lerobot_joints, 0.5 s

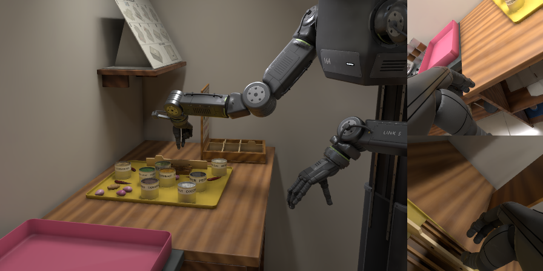R joints 37 -5 47 65 -65 -81 79, 480 -469 99, -1 0 -100, -41 -91 1, 20, tips 12 23 104, 20 56 105, 5 56 106, -8 34 56, -18 33 50. L joints -7 54 -59 135 -16 -67 68, 268 150 102, 0 0 -100, -98 18 0, 81, tips 13 10 103, 18 -89 104, 3 -90 105, -11 -90 102, -24 -88 86. Torso joints 930. Base. Camera 770 1065 521, -23 -94 -24, -97 24 0
{"right_j1.pos": 36.7, "right_j2.pos": -4.8, "right_j3.pos": 46.6, "right_j4.pos": 64.7, "right_j5.pos": -65.3, "right_j6.pos": -81.0, "right_j7.pos": 78.9, "right_grip.pos": 25, "right_thumb_x.pos": 12.4, "right_thumb_y.pos": 23.4, "right_thumb_z.pos": 104.2, "right_index_x.pos": 20.1, "right_index_y.pos": 56.1, "right_index_z.pos": 105.5, "right_middle_x.pos": 4.9, "right_middle_y.pos": 55.7, "right_middle_z.pos": 105.7, "right_ring_x.pos": -8.1, "right_ring_y.pos": 33.8, "right_ring_z.pos": 55.7, "right_little_x.pos": -18.1, "right_little_y.pos": 32.8, "right_little_z.pos": 50.3, "left_j1.pos": -6.9, "left_j2.pos": 53.7, "left_j3.pos": -58.6, "left_j4.pos": 135.1, "left_j5.pos": -16.0, "left_j6.pos": -66.7, "left_j7.pos": 67.8, "left_grip.pos": 100, "left_thumb_x.pos": 12.6, "left_thumb_y.pos": 10.3, "left_thumb_z.pos": 103.3, "left_index_x.pos": 17.7, "left_index_y.pos": -89.0, "left_index_z.pos": 104.3, "left_middle_x.pos": 3.3, "left_middle_y.pos": -89.5, "left_middle_z.pos": 105.3, "left_ring_x.pos": -10.6, "left_ring_y.pos": -90.1, "left_ring_z.pos": 102.1, "left_little_x.pos": -23.7, "left_little_y.pos": -87.9, "left_little_z.pos": 85.7, "t1.pos": 929.9, "forward.pos": 0.0, "left.pos": 0.0, "turn_left.pos": 0.0}

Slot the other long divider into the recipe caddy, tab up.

{"right_j1.pos": 35.3, "right_j2.pos": -2.6, "right_j3.pos": 44.5, "right_j4.pos": 58.7, "right_j5.pos": -62.6, "right_j6.pos": -78.4, "right_j7.pos": 84.1, "right_grip.pos": 25, "right_thumb_x.pos": 12.7, "right_thumb_y.pos": 22.5, "right_thumb_z.pos": 104.7, "right_index_x.pos": 20.1, "right_index_y.pos": 56.2, "right_index_z.pos": 105.5, "right_middle_x.pos": 4.9, "right_middle_y.pos": 55.6, "right_middle_z.pos": 105.7, "right_ring_x.pos": -8.1, "right_ring_y.pos": 33.8, "right_ring_z.pos": 55.8, "right_little_x.pos": -17.9, "right_little_y.pos": 32.1, "right_little_z.pos": 49.6, "left_j1.pos": -6.9, "left_j2.pos": 53.5, "left_j3.pos": -58.6, "left_j4.pos": 134.9, "left_j5.pos": -16.0, "left_j6.pos": -66.6, "left_j7.pos": 67.9, "left_grip.pos": 100, "left_thumb_x.pos": 12.6, "left_thumb_y.pos": 10.3, "left_thumb_z.pos": 103.3, "left_index_x.pos": 17.8, "left_index_y.pos": -89.0, "left_index_z.pos": 104.3, "left_middle_x.pos": 3.3, "left_middle_y.pos": -89.5, "left_middle_z.pos": 105.3, "left_ring_x.pos": -10.6, "left_ring_y.pos": -90.1, "left_ring_z.pos": 102.1, "left_little_x.pos": -23.7, "left_little_y.pos": -87.9, "left_little_z.pos": 85.7, "t1.pos": 931.0, "forward.pos": -0.1, "left.pos": -0.1, "turn_left.pos": 0.0}
